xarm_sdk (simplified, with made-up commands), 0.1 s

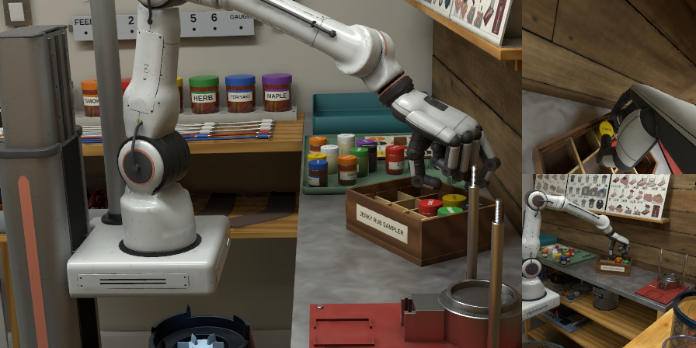R 628 -185 81, 9 2 -100, 91 -40 7, 23, tips 24 36 155, 24 97 157, 9 64 89, -15 61 80, -31 59 73. Base. Camera 410 -1591 509, -8 96 -26, 100 7 -4
arm.set_servo_cartesian([627.6, -184.8, 80.9, 175.8, -3.0, 66.4])
arm.set_gripper_position(142)
arm.move_thumb(23.6, 36.3, 155.2)
arm.move_index(24.3, 96.9, 156.9)
arm.move_middle(9.2, 63.7, 89.4)
arm.move_ring(-14.8, 61.1, 80.4)
arm.move_little(-31.4, 59.4, 72.8)
base.move(0.0, 0.0, 0.0)

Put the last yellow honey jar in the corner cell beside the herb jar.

arm.set_servo_cartesian([615.6, -167.3, 108.1, 175.9, -3.0, 65.4])
arm.set_gripper_position(131)
arm.move_thumb(24.2, 36.6, 155.1)
arm.move_index(23.3, 95.9, 156.9)
arm.move_middle(9.2, 62.7, 97.1)
arm.move_ring(-13.8, 61.1, 86.4)
arm.move_little(-30.4, 55.4, 78.8)
base.move(-0.1, 0.0, 0.0)
